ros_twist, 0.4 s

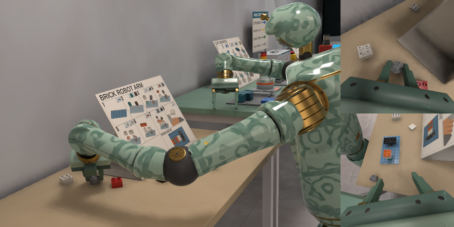R 525 -280 882, -19 54 -82, 94 34 0, 77. L 725 327 783, 36 -49 -79, -82 -58 -2, 31. Base. Camera -26 1174 1230, 47 -85 -23, -88 -48 -5

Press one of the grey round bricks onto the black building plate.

right_twist: {linear: {x: 0.000, y: 0.000, z: 0.000}, angular: {x: 0.00, y: 0.00, z: 0.00}}
right_gripper: {position: 0.077}
left_twist: {linear: {x: -0.010, y: -0.003, z: 0.057}, angular: {x: -0.01, y: 0.01, z: 0.00}}
left_gripper: {position: 0.029}
cmd_vel: {linear: {x: 0.000, y: 0.000}, angular: {z: 0.000}}
